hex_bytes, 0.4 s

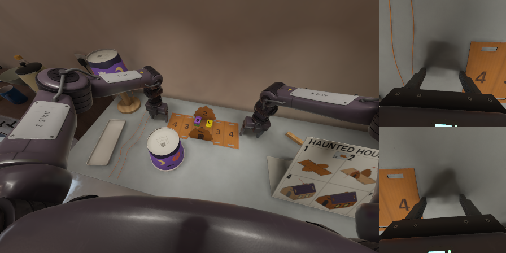R 333 602 373, 2 100 -3, 99 -3 -15, 80. L -183 597 484, -3 100 -2, 96 3 -26, 80. Base. Camera 615, 0 82 58, 100 0 0

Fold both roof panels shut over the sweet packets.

8008008008008008004697FF80083480080080044C800800800
